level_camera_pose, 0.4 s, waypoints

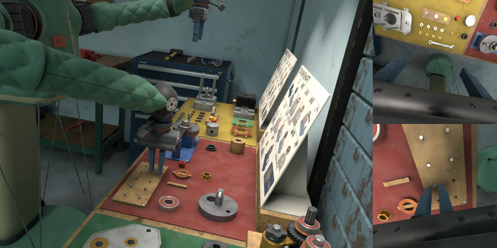R -42 447 814, 0 100 0, -98 0 22, 15. L 60 113 1374, 0 100 0, -20 0 -98, 110. Base. Camera 475, 4 35 94, 99 -11 0
R490612454500600500402500522015 L515528593500600500480500402110 B500500500

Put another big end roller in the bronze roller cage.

R489613454500600500402500522015
